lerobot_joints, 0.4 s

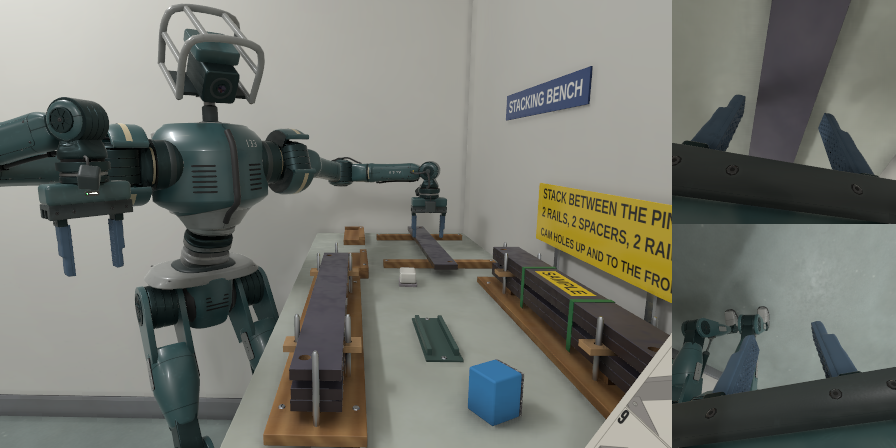R joints 88 77 -73 119 -83 103 35, 368 -340 172, 0 1 -100, 13 -99 -1, 56. L joints 108 120 -103 88 -99 93 -73, 166 679 62, -1 0 -100, 66 75 -1, 78. Torso joints 392. Base. Camera 1097 -457 335, -77 62 -16, 63 78 -1
{"right_j1.pos": 87.9, "right_j2.pos": 76.5, "right_j3.pos": -73.2, "right_j4.pos": 118.8, "right_j5.pos": -82.8, "right_j6.pos": 102.7, "right_j7.pos": 35.4, "right_grip.pos": 51, "left_j1.pos": 108.0, "left_j2.pos": 119.8, "left_j3.pos": -103.0, "left_j4.pos": 88.0, "left_j5.pos": -99.2, "left_j6.pos": 92.8, "left_j7.pos": -72.6, "left_grip.pos": 71, "t1.pos": 391.8, "forward.pos": 0.0, "left.pos": 0.0, "turn_left.pos": 0.0}

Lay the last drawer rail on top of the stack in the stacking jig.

{"right_j1.pos": 88.0, "right_j2.pos": 76.5, "right_j3.pos": -73.2, "right_j4.pos": 118.8, "right_j5.pos": -82.8, "right_j6.pos": 102.7, "right_j7.pos": 35.4, "right_grip.pos": 51, "left_j1.pos": 107.7, "left_j2.pos": 119.8, "left_j3.pos": -107.6, "left_j4.pos": 87.0, "left_j5.pos": -98.8, "left_j6.pos": 87.8, "left_j7.pos": -72.8, "left_grip.pos": 69, "t1.pos": 391.8, "forward.pos": 0.0, "left.pos": 0.0, "turn_left.pos": 0.0}
